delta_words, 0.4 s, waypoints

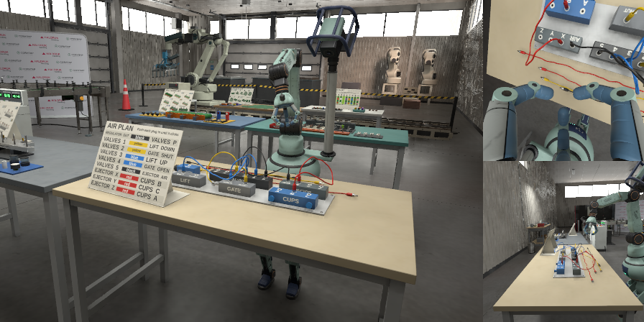R 216 238 1546, 19 94 -29, -74 33 58, 33, tips 0 -25 133, 21 12 133, -21 12 133. Base. Camera 510, 1 25 97, 100 -3 0

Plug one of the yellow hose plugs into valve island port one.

R right 104 down 91 away 12 tipnear 3 ccw 17 tipright 13 close 1t500499500i500500500m500500500 B500500500
